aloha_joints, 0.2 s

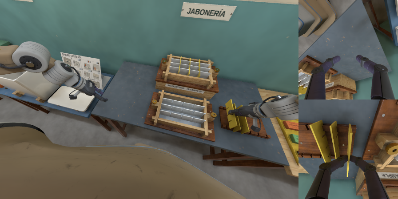R joints 82 60 -98 105 -61 -22 40, 431 -378 94, 34 0 -94, -1 100 0, 0, tips 0 -6 145, 0 8 146. L joints 95 78 -108 127 -59 -11 10, 333 360 131, 28 -20 -94, 58 82 0, 40, tips 0 29 146, 0 -28 147. Torso joints 588. Base. Head 15 57. Camera 84 18 604, 52 14 -84, 26 -97 0
[1.663, 1.367, -1.884, 2.222, -1.027, -0.193, 0.166, 0.32, 0.000, 0.029, 0.146, 0.000, -0.028, 0.147, 1.431, 1.048, -1.706, 1.838, -1.070, -0.376, 0.703, 0.00, 0.000, -0.006, 0.145, 0.000, 0.008, 0.146, 0.588, 0.000, 0.000, 0.000, 0.261, 0.995]

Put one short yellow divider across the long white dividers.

[1.663, 1.367, -1.884, 2.222, -1.027, -0.193, 0.166, 0.32, 0.000, 0.029, 0.146, 0.000, -0.028, 0.147, 1.449, 1.050, -1.697, 1.848, -1.098, -0.364, 0.717, 0.00, 0.000, 0.018, 0.130, 0.000, -0.028, 0.121, 0.588, 0.000, 0.000, 0.000, 0.261, 0.995]
